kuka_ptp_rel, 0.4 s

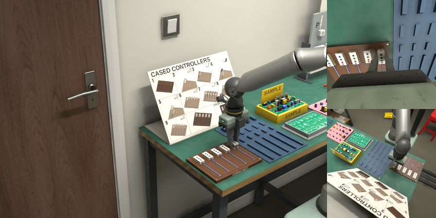R joints 13 11 41 114 -11 59 33, 424 163 36, 0 -3 -100, 1 -100 3, 20. Torso joints 283. Camera -548 1130 857, 74 -50 -45, -56 -83 -2

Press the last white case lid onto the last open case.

PTP_REL {A1 -0.76, A2 0.96, A3 -0.36, A4 0.60, A5 -1.28, A6 -0.94, A7 1.22}
GRIP(13.8)
